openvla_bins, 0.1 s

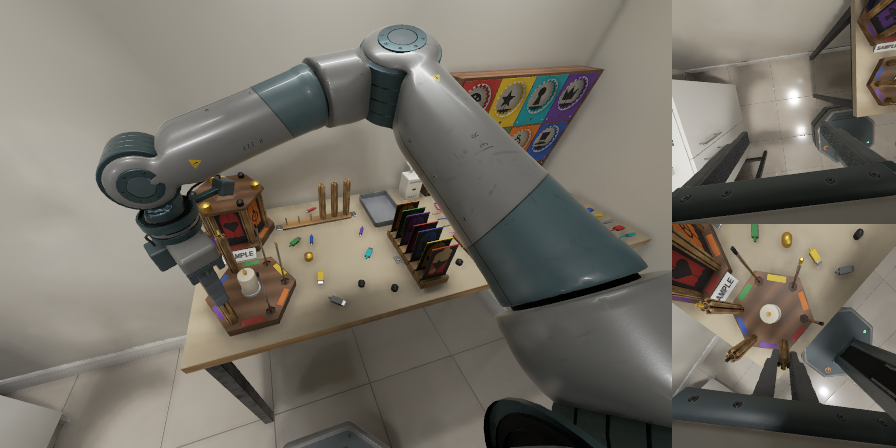R -223 131 447, -1 74 67, 72 47 -51, 19. L -625 65 271, 0 74 67, 96 -18 21, 128. Base. Head -16 42. Camera 528, 0 -74 -67

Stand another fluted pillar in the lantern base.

128 128 128 128 128 128 64 128 128 128 128 128 128 255 128 128 128 128 128
